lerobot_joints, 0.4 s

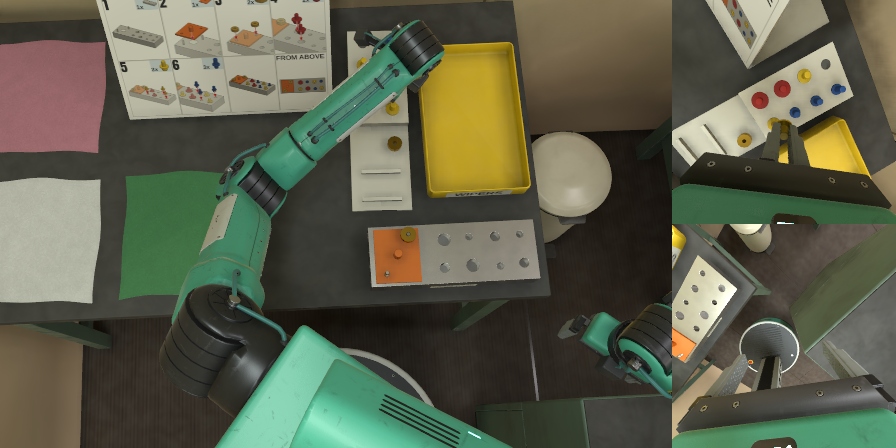R joints 76 56 -78 136 -95 96 -101, 398 -215 1094, 0 0 -100, 0 -100 0, 110. L joints 38 24 -23 86 23 -111 104, 662 331 957, 9 18 -98, 100 -4 8, 12. Torso joints 758. Base. Camera 88 72 2221, 21 15 -97, 57 -82 0
{"right_j1.pos": 76.4, "right_j2.pos": 56.3, "right_j3.pos": -77.6, "right_j4.pos": 136.1, "right_j5.pos": -94.6, "right_j6.pos": 96.1, "right_j7.pos": -101.3, "right_grip.pos": 100, "left_j1.pos": 37.7, "left_j2.pos": 23.9, "left_j3.pos": -23.1, "left_j4.pos": 85.6, "left_j5.pos": 22.7, "left_j6.pos": -110.8, "left_j7.pos": 104.1, "left_grip.pos": 10, "t1.pos": 758.0, "forward.pos": 0.0, "left.pos": 0.0, "turn_left.pos": 0.0}

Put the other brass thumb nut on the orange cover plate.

{"right_j1.pos": 76.4, "right_j2.pos": 56.3, "right_j3.pos": -77.6, "right_j4.pos": 136.1, "right_j5.pos": -94.6, "right_j6.pos": 96.1, "right_j7.pos": -101.3, "right_grip.pos": 100, "left_j1.pos": 40.4, "left_j2.pos": 21.5, "left_j3.pos": -16.3, "left_j4.pos": 78.2, "left_j5.pos": 24.6, "left_j6.pos": -112.3, "left_j7.pos": 110.8, "left_grip.pos": 0, "t1.pos": 758.1, "forward.pos": 0.2, "left.pos": 0.1, "turn_left.pos": 0.0}
